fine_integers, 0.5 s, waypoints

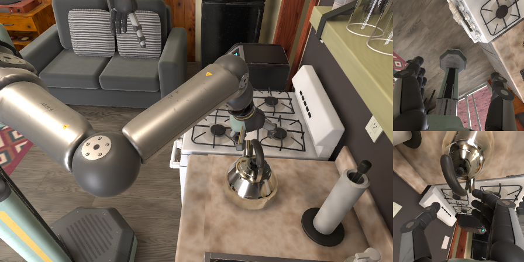R 562 -577 1109, 50 -1 -86, -45 85 -27, 62, tips 0 -46 145, 23 34 147, 0 34 147, -23 34 147. L 480 -76 1278, 0 0 -100, 0 -100 0, 126, tips 0 76 145, 23 -74 147, 0 -74 147, -23 -74 147. Camera 51 -863 1640, 50 53 -68, 73 -68 0
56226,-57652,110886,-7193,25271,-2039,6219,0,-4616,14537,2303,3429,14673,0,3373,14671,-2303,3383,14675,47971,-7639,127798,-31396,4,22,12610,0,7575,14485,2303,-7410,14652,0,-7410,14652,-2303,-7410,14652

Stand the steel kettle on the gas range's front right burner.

56968,-58573,109660,-11304,25860,-1441,4851,0,-3729,14544,2303,3109,14680,0,3131,14676,-2303,3141,14680,47985,-7636,127787,-31390,1,39,12610,0,7576,14485,2303,-7410,14652,0,-7410,14652,-2303,-7410,14652
